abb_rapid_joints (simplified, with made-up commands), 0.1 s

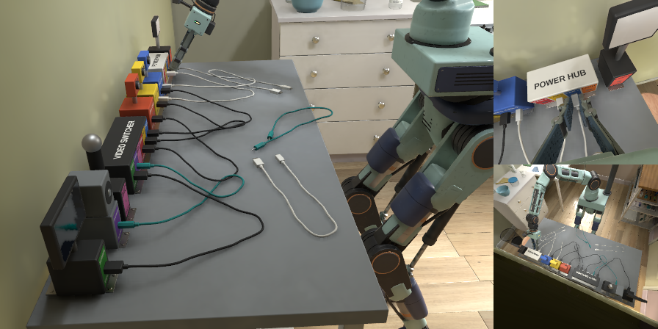R joints 55 66 45 76 -47 27 -2, 697 -293 853, 52 1 -85, -1 -100 -1, 15. Torso joints 359. Base. Camera 516 1094 1313, -2 -86 -51, -100 3 -2
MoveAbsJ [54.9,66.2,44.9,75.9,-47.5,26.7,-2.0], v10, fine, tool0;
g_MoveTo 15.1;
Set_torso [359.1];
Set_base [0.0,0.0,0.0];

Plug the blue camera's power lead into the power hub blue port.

MoveAbsJ [54.1,67.1,44.8,74.6,-48.0,24.3,-1.6], v150, fine, tool0;
g_MoveTo 8.2;
Set_base [-0.1,0.0,0.0];
